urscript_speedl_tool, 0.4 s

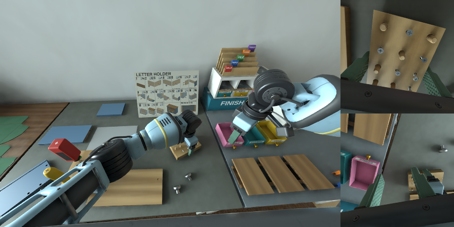R 249 359 244, 0 100 0, -81 0 -59, 52. L 81 563 320, 0 100 0, 47 0 -88, 90. Base. Head -3 45. Camera 1345, 0 70 71, 100 0 0

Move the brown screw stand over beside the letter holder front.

speedl(in_tool([0.000, 0.000, 0.000, 0.00, 0.00, 0.00]), a=5) # right
rq_move(134) # right
speedl(in_tool([0.000, 0.000, 0.017, 0.00, 0.00, 0.00]), a=5) # left
rq_move(70) # left
set_base([0.000, 0.000, 0.000])
set_head([0.00, 0.00])
